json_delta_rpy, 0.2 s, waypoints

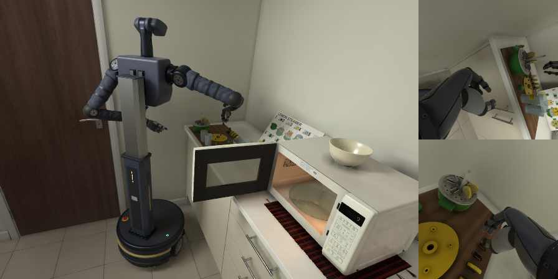R 476 -397 129, 5 6 -100, 62 78 8, 13, tips 15 33 124, 24 61 126, 6 61 125, -10 40 66, -21 39 59. L 240 8 61, -1 -98 -18, -84 -9 53, 10, tips 15 -30 124, 15 -64 125, 6 -44 74, -10 -40 66, -22 -39 59. Base. Camera -1109 -837 701, 86 30 -41, 36 -93 6

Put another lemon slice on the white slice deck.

{"right": {"position": {"x": -3.1, "y": -42.2, "z": -25.2}, "rotation": {"roll": 0.0, "pitch": 0.0, "yaw": -5.5}, "thumb": {"thumb_x": 0.0, "thumb_y": -0.2, "thumb_z": 0.0}, "index": {"index_x": 0.1, "index_y": -0.7, "index_z": -0.1}, "middle": {"middle_x": 0.0, "middle_y": 0.3, "middle_z": 0.1}, "ring": {"ring_x": 0.0, "ring_y": 0.0, "ring_z": 0.1}, "little": {"little_x": 0.5, "little_y": -0.2, "little_z": -0.5}}, "left": {"position": {"x": 0.1, "y": -0.2, "z": 0.0}, "thumb": {"thumb_x": -0.2, "thumb_y": 0.7, "thumb_z": 0.8}, "index": {"index_x": -0.2, "index_y": 0.0, "index_z": -0.8}, "middle": {"middle_x": -0.1, "middle_y": 0.1, "middle_z": 0.0}, "ring": {"ring_x": -0.1, "ring_y": 0.0, "ring_z": -0.7}, "little": {"little_x": 0.4, "little_y": 0.7, "little_z": 0.0}}}
